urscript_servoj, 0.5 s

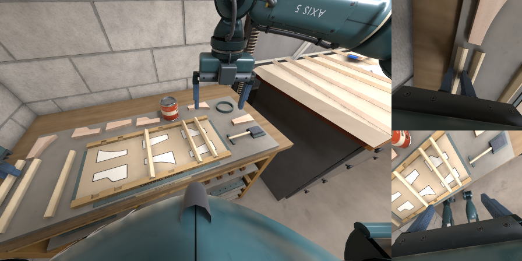R joints 111 26 -87 99 -70 99 -104, 412 -63 277, 0 0 -100, 0 -100 0, 110. L joints 68 94 -84 76 -85 74 2, 319 652 46, 0 1 -100, 34 -94 0, 19. Torso joints 355. Base. Head 0 46. Camera 110 0 484, 69 0 -72, 0 -100 0
servoj([1.9308, 0.4487, -1.5155, 1.7302, -1.2141, 1.7204, -1.8213]) # right
rq_move(0) # right
servoj([1.1911, 1.6361, -1.4741, 1.3235, -1.4811, 1.2990, 0.0288]) # left
rq_move(211) # left
set_torso([0.355])
set_base([0.000, 0.000, 0.0000])
set_head([-0.0004, 0.8028])

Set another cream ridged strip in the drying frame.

servoj([1.2261, 1.6245, -1.3539, 1.5902, -1.5105, 1.4291, 0.3132]) # left
rq_move(255) # left
set_base([0.000, 0.000, -0.0002])
set_head([0.0015, 0.8014])
